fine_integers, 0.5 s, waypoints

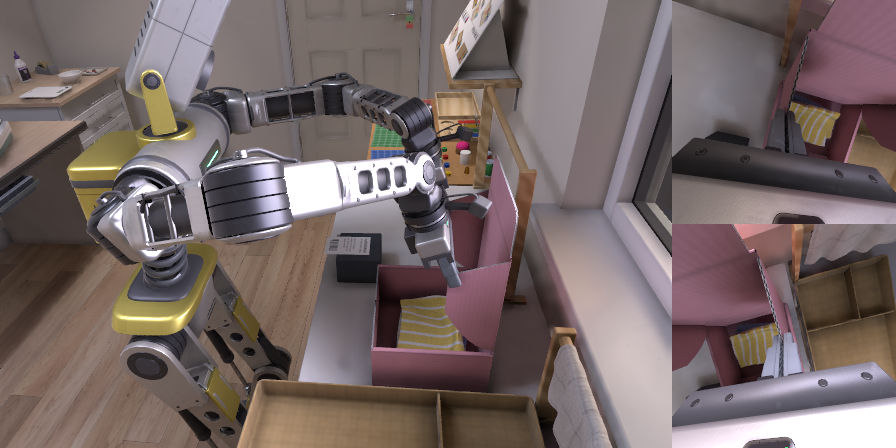R 541 -163 275, 36 -3 -93, -9 -100 0, 2. L 557 65 275, 36 1 -93, 0 -100 -1, 2. Base. Camera 418 -803 810, -9 83 -55, 100 6 -6
54101,-16269,27499,30718,-1399,5787,247,55707,6474,27471,-30817,-4,-5793,205,0,0,0

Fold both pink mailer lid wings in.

54353,-15984,27298,30588,-2160,5770,492,55671,6274,27452,-30791,-494,-5819,317,26,-1,0
